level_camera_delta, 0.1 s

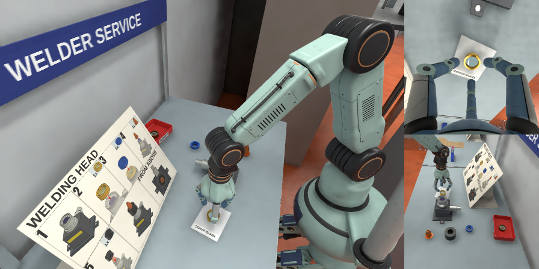R 71 610 394, 0 100 1, 82 1 -57, 52, tips 0 -34 147, 29 17 147, -30 17 146. Base. Camera 667, 4 64 77, 100 -6 0

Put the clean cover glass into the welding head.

R500505499500500500501t500500500i500500500m500500500
